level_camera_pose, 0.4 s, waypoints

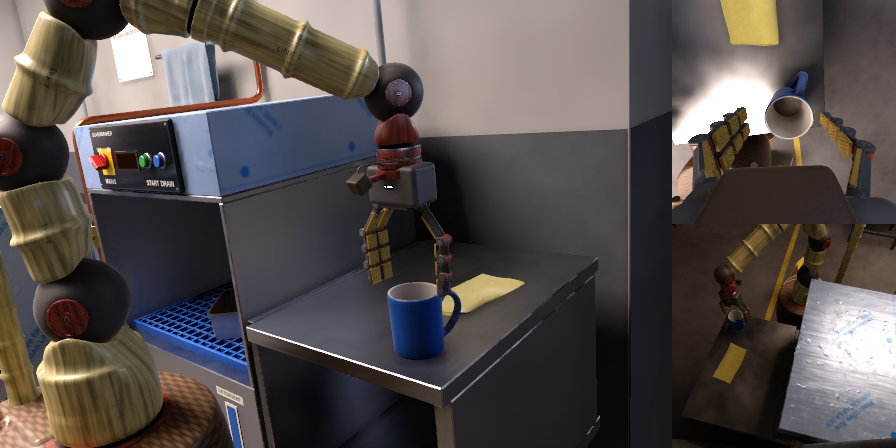R 77 290 795, -1 100 0, 66 0 -75, 112. Camera 1298, -3 23 97, 99 12 0
R519573449499600500566500425112

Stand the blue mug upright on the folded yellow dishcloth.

R519582448500600500566500425112
